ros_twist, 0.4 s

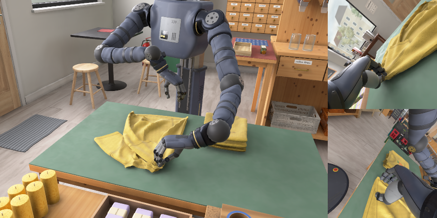R 280 163 103, 0 0 -100, -37 93 0, 40, tips 14 20 124, 21 74 125, 4 74 125, -13 75 122, -28 76 109. L 623 373 26, 33 -26 -91, -34 86 -38, 0, tips 12 -47 121, 22 -53 125, 3 -57 126, -13 -50 122, -28 -52 109. Base. Camera 1229 832 583, -72 -55 -43, -62 78 3

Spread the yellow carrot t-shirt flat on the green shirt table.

right_twist: {linear: {x: 0.025, y: 0.018, z: -0.043}, angular: {x: 0.02, y: 0.01, z: 0.17}}
right_gripper: {position: 0.035}
right_thumb: {thumb_x: 0.002, thumb_y: 0.012, thumb_z: 0.000}
right_index: {index_x: 0.000, index_y: -0.003, index_z: 0.000}
right_middle: {middle_x: 0.000, middle_y: 0.000, middle_z: 0.000}
right_ring: {ring_x: 0.000, ring_y: -0.004, ring_z: 0.000}
right_little: {little_x: 0.000, little_y: -0.003, little_z: 0.000}
left_twist: {linear: {x: 0.000, y: 0.000, z: 0.000}, angular: {x: 0.00, y: 0.00, z: 0.00}}
left_gripper: {position: 0.000}
left_thumb: {thumb_x: 0.000, thumb_y: 0.000, thumb_z: 0.000}
left_index: {index_x: 0.000, index_y: 0.000, index_z: 0.000}
left_middle: {middle_x: 0.000, middle_y: 0.000, middle_z: 0.000}
left_ring: {ring_x: 0.000, ring_y: 0.000, ring_z: 0.000}
left_little: {little_x: 0.000, little_y: 0.000, little_z: 0.000}
cmd_vel: {linear: {x: 0.000, y: 0.000}, angular: {z: 0.000}}
